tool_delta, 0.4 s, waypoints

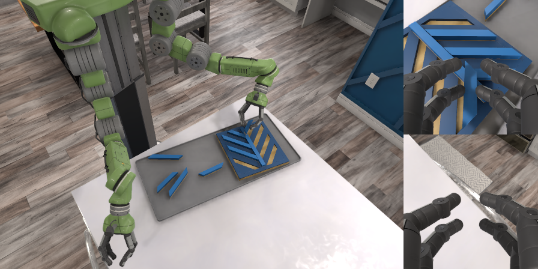R -257 991 253, -6 67 -74, -100 0 8, 22, tips 18 -19 147, 18 19 147, -18 18 146, -18 -18 147. L 211 1019 820, -31 67 -67, -91 0 42, 21, tips 18 19 146, 18 -19 147, -18 -14 145, -18 14 145. Base. Camera 1108, 1 80 60, 100 -1 0

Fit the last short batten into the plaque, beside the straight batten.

R500500500500500500501t500500500i500500500m500501500r500499500 L485487493502499498499t500500500i500500500m500516493r500484493 B500500500
